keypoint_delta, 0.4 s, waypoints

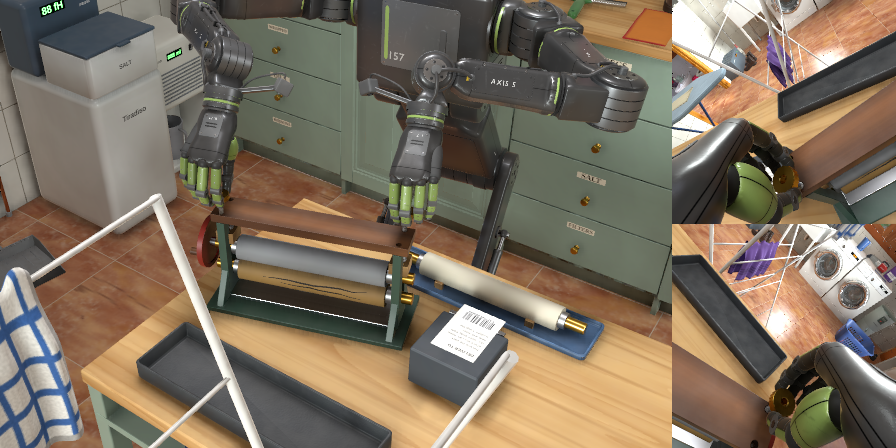R -193 785 1162, 0 100 0, -30 0 -95, 21, tips 16 31 123, 21 67 125, 4 67 125, -13 63 122, -28 64 109. L 109 784 1112, 1 100 -1, 29 0 96, 21, tips 16 -31 124, 22 -65 125, 4 -67 126, -13 -62 121, -28 -63 109. Base. Camera 1011, 0 59 81, 100 0 0

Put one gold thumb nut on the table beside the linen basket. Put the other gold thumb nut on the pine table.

R563500588495501485504501513t503522492i500486496m501494498r500500500l500500500 L573531442495500486504500515t502479493i499513496m501508497r500500500l500500500 B500500500
